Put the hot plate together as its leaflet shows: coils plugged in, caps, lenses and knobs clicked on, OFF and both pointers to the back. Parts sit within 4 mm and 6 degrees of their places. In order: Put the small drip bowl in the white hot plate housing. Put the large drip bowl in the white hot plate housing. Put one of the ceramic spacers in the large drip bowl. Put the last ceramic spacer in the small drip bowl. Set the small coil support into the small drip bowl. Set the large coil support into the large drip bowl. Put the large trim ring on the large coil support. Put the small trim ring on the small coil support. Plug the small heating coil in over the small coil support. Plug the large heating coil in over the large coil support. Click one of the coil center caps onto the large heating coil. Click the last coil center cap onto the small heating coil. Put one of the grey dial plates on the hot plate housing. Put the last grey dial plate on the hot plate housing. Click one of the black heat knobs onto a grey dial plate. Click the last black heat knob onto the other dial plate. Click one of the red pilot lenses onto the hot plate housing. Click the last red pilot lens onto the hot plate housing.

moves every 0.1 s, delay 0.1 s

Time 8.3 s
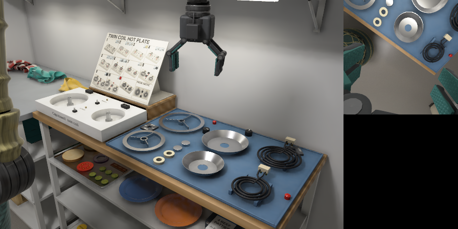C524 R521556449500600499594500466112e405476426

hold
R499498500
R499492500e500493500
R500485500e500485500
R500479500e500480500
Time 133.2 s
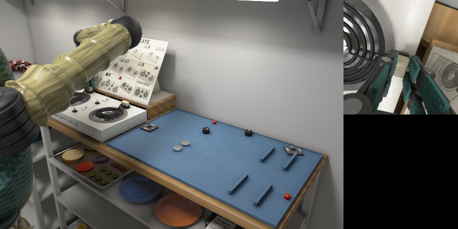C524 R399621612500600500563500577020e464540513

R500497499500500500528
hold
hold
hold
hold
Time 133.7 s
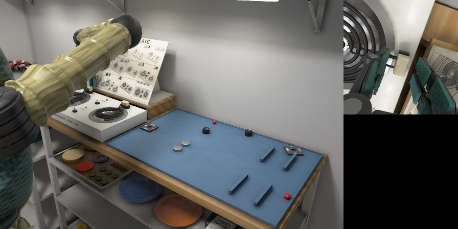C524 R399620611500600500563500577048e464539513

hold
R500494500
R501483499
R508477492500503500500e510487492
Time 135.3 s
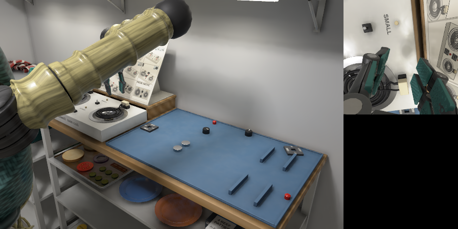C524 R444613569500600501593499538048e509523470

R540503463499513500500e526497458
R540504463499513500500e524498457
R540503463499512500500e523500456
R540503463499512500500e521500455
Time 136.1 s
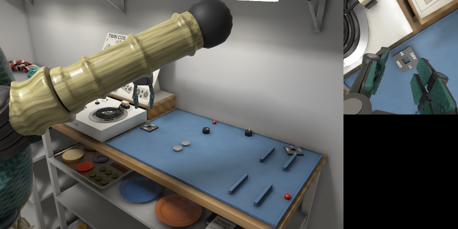C524 R480616536500600500600500499048e528523428

R539502464499513499500e512506453
R539502464500513500500e509506453
R539502464500512500500e508507452
R539503463499512500500e506508454
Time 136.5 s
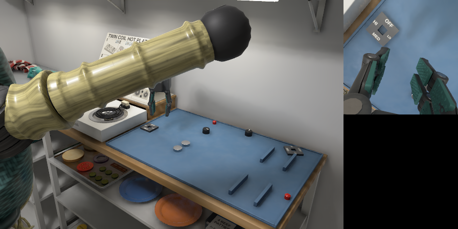C524 R498617520500600501598500480048e533527407

R540503463499513499500e504509454
R536508467499511499500e504514459
R530516473499509500500
R520522483499507500500
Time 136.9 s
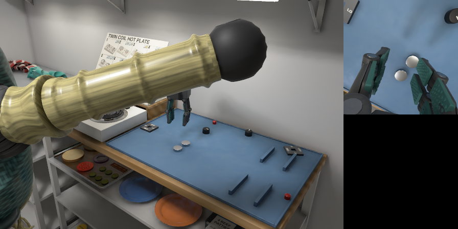C524 R514620504500600500593500463048e535532388

R508523493
R501516499
R499507500
hold
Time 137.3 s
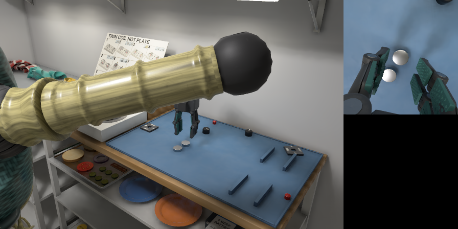C524 R518629501500600499591500458048e535535388

R499500500
hold
hold
hold
R499499501
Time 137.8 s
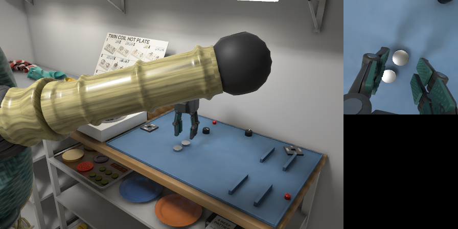C524 R518629501500600499591500458048e535535388

hold
hold
hold
R500507501
R500514502e503509503
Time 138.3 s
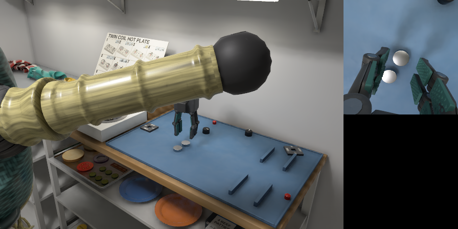C524 R518629501500600499591500459048e535535389

R500517501e503509503
R500516500501500500500
R499512500
R499508500
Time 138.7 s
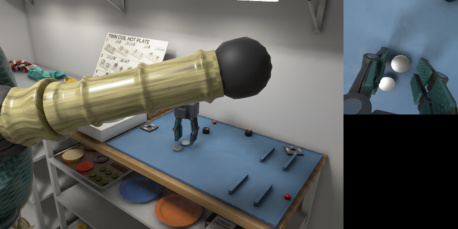C524 R518637501500600500591500459048e536538390

R500504500
hold
R499500500
hold
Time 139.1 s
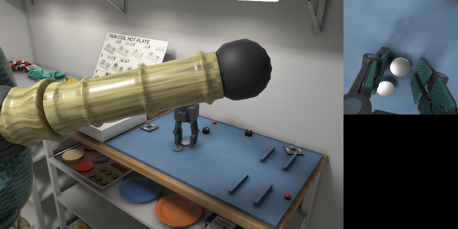C524 R518638501500600500591500459048e537538390

R499500501500500500460
R500499500500500500460
R500499500500500500460
R499500500500500500490
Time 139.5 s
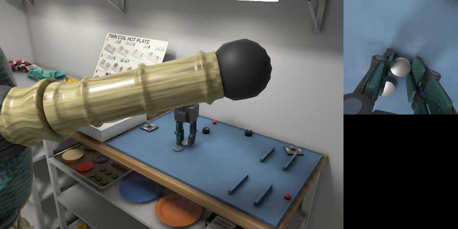C524 R518638501500600500591500459031e537538390

R499498501500500500490
R499488500500500500490
R498477501
R490467506e497489500
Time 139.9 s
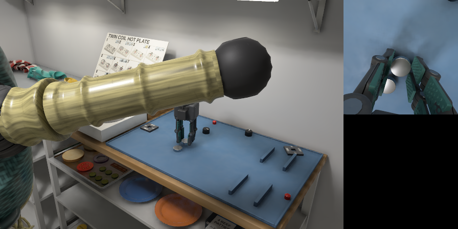C524 R518633501500600501591500459031e536536389

R480464512e496485509
R469474519e496483522
R460485526e496484534
R455492529e495485541
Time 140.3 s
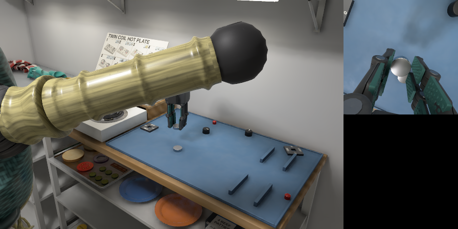C524 R502621511500600500591500459031e534529398

R454493529e493486543
R455494528500500500500e492487543
R455494528e490487544
R454494529e488488544
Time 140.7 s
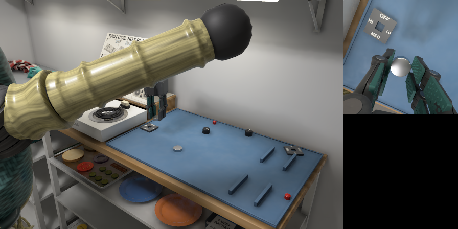C524 R482618524501600500591499458031e530522418

R454493529e486489543
R455493528e484490543
R455493528e482490543
R455494529e480491544
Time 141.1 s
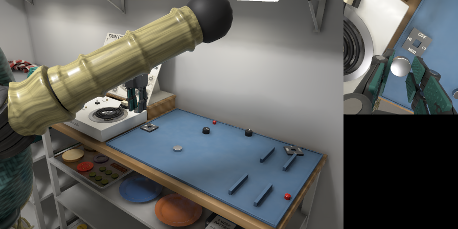C524 R465616535501600500591499458031e523517438

R454494529e479492543
R454494528e477493542
R455494528e476495540
R455494529e474496540
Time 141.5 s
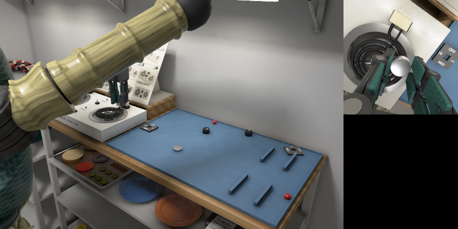C524 R444613548501600500591499458031e512514458

R455494529e472496539
R454493528e471496538
R455494528e470497536
R455494528e468498535
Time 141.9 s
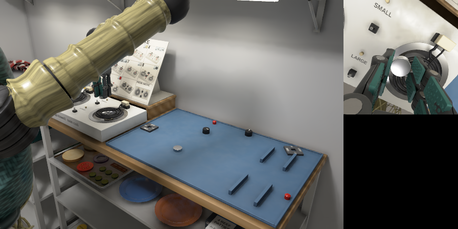C524 R424610561501600500591499459031e499512475

R455494528e467500533
R455493528e466500532
R455494529e464501532
R455494529e463502530
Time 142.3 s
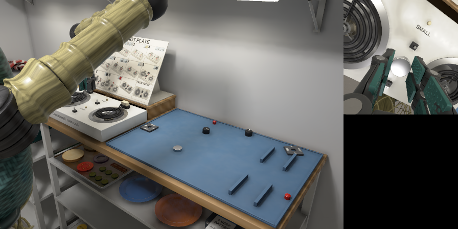C524 R404608574501600499591499458031e483513491

R455495528e463504528
R456498527e463506527
R459503525e464509525
R470517519e474513520
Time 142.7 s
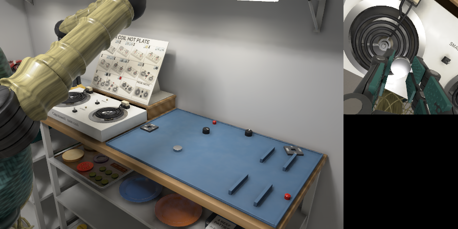C524 R385607586501600499591499458031e465516503

R482528512e485516515
R493529506e494515510
R499523501
R501512500
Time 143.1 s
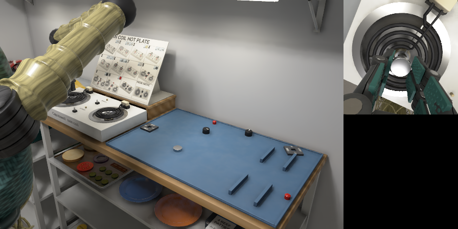C524 R380618589500600500591500458031e460522509

R501504499
hold
hold
R500499500
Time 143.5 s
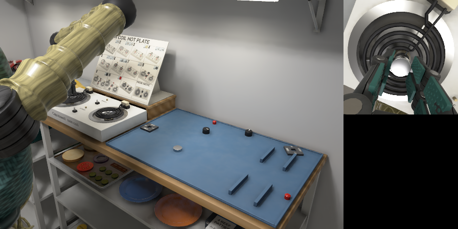C524 R380619589500600500591500459031e461522509

hold
hold
R501500499
hold
hold
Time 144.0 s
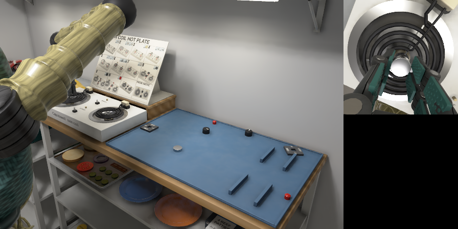C524 R380619589500600500591500459031e461522509

hold
R500503501
R500506501
R500507501
R500507500
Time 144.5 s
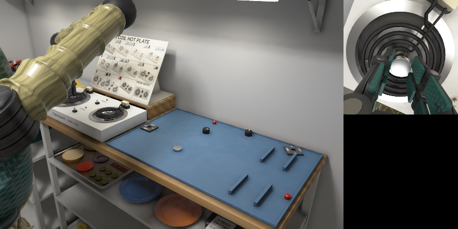C524 R380622589500600500591500459031e461523509

R500508500
R500508500e501506502
R500506500
hold
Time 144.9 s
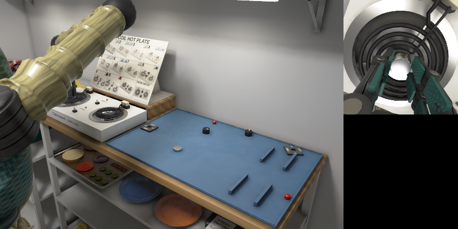C524 R380623589500600500591500458031e461524510

hold
R500504500
R500502500
R500500500
R500498500
hold
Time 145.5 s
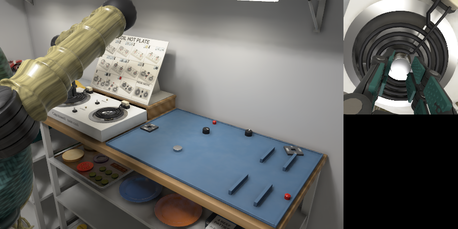C524 R380623589500600500591500458031e461524510

hold
R500498500500500500516
hold
hold
hold
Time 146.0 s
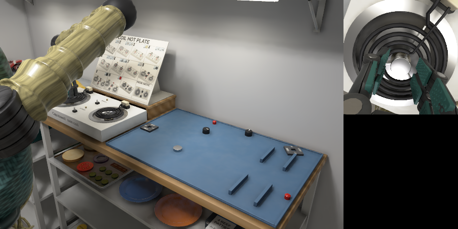C524 R380623589500600500591500458047e461524510

R500494500
R501483499e503494496
R509478492
R522480482
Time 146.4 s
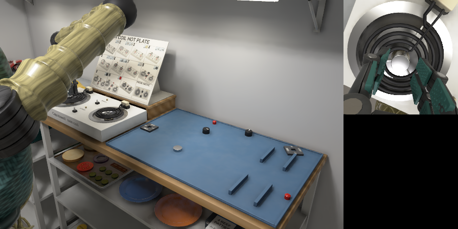C524 R383616587500600500591500458047e463520507

R534486474e533485475
R541495470e539490472
R543501468e540493470
R542502468e539494469
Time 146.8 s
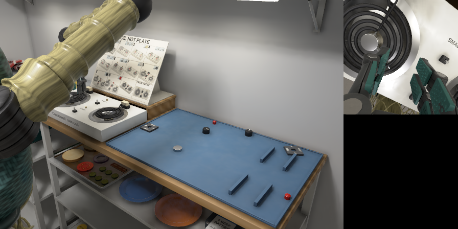C524 R401614573500600501591500458047e479515495

R543502467e538495467
R544502467e537495465
R543502468e535497464
R544503468e534498463
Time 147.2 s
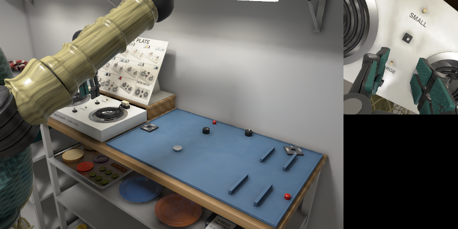C524 R418614561500600501591500459047e495513479

R543503468e533499461
R543502467e532500459
R544502467e530501458
R543502468e527501457
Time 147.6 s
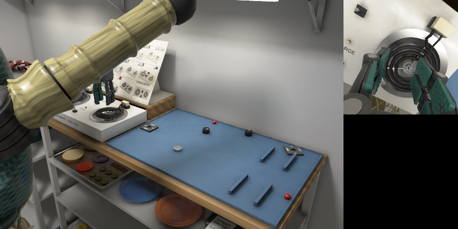C524 R437615546500600501591500459047e510513460

R543502468e526503456
R543502468e525505454
R543502468e523505453
R543502468e521507452
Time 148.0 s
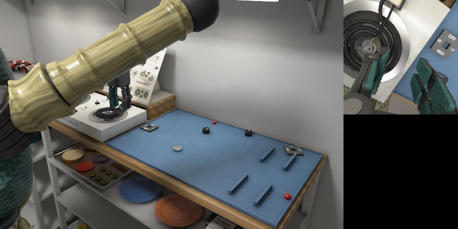C524 R457616531500600501591500459047e521515439

R543501469e519508451
R543502468e517510450
R543502468e514510450
R543502467e512511449
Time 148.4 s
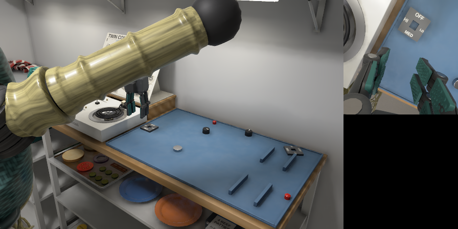C524 R478617515500600501591501459047e529519416

R543502468e510513451
R543502468e508514450
R543501468e506515450
R544501468e504516451
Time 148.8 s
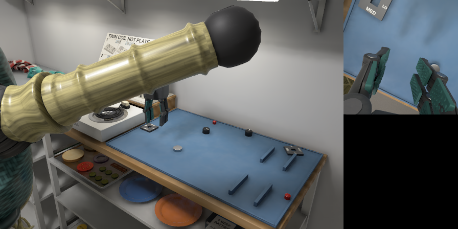C524 R495618502500600500591501459047e533526393

R540507471e502517459
R533517476e502518469
R522522485e502515482
R510522494e502510497
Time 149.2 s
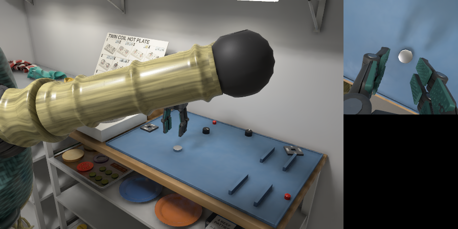C524 R510626491499600500591501459047e534534378

R502516499
R499507500
hold
hold
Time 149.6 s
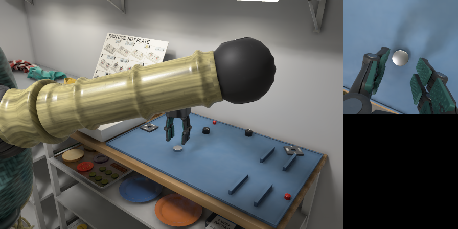C524 R510629491500600500591500458047e534535379

hold
hold
R499500501
hold
R499500501
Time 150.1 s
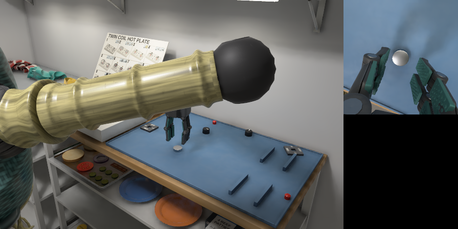C524 R510629491500600500591500458047e534535379

hold
hold
hold
R500507501
R500514501
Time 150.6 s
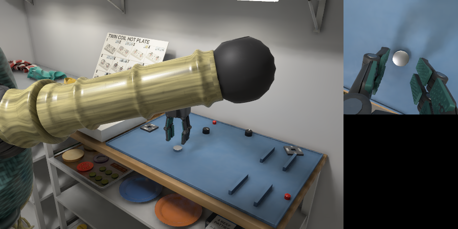C524 R510631491500600500591500459047e535535380

R500516501
R500515501
R499512500
R499509500
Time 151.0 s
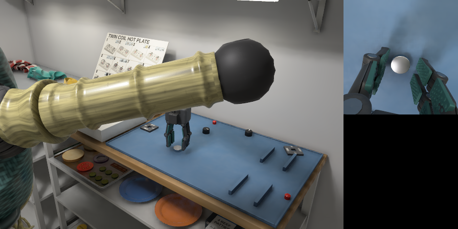C524 R510637492500600500591500459047e535537382

Re501504501
R500501500
hold
hold
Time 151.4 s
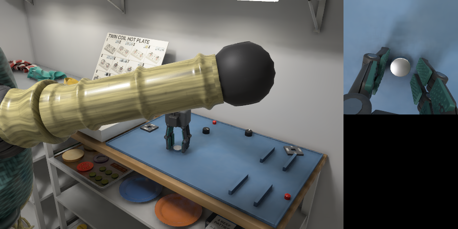C524 R510638492500600500591500459047e536538382

R499499500500500500460
R499499500500500500460
R499500500500500500460
R500500500500500500490
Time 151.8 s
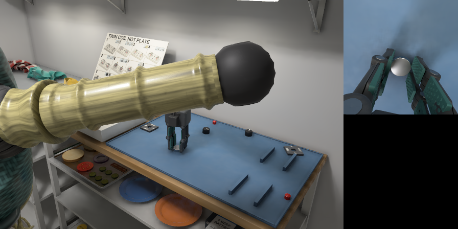C524 R510638492500600500591500459031e536538382

R500498500500500500490
R499489501500500500490
R496479503
R485474510e498488509
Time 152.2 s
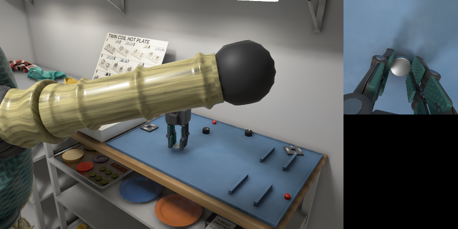C524 R510633492500600500591500459031e535536381

R472474518e498484522
R463482526e497481537
R459489530e496482544
R457491530e495484546
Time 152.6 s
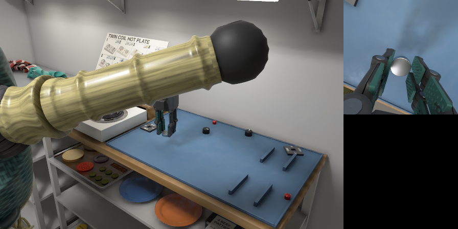C524 R495625502501600500591499458031e534528396

R456491530e493485547
R456491530e491485547
R456491531e489486548
R457491530e487487547
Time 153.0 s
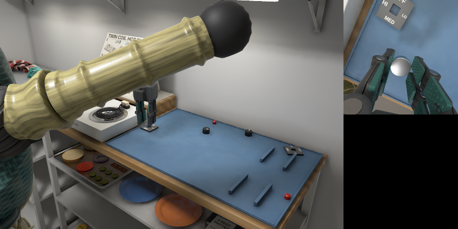C524 R475621516501600499591499458031e530521418

R457491530e485488546
R456491530e482489547
R456491530e480490546
R456491530e479491545
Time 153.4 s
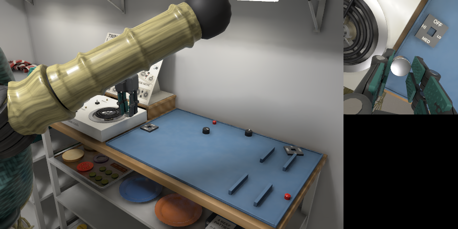C524 R454617531501600500591499458031e521515439

R458492530e478492543
R461495528e478494540
R465500524e480498535
R478508515e488503524
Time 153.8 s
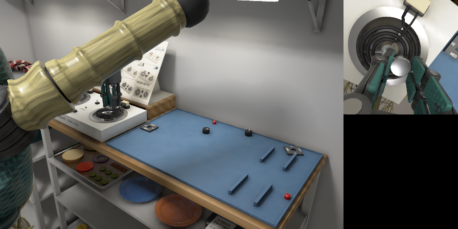C524 R439615542501600500591499459031e511513457

R492515506e496507513
R499511501e500506505
R501504500
hold
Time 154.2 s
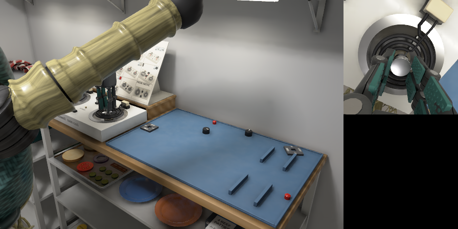C524 R436620543500600500591500459031e511515461

hold
hold
hold
R500500499
R500500499
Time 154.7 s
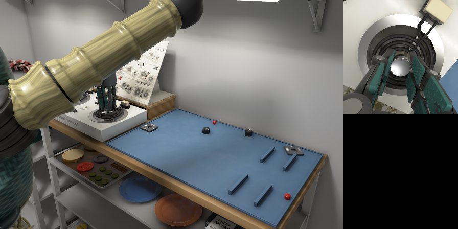C524 R436620543500600500591500459031e511515461

hold
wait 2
R500503500
R500506501
R500507501
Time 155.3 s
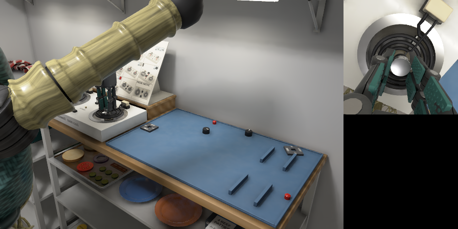C524 R437621543500600500591500459031e511515461

R499506500
R500509500500500499500
R500511500
R500507500
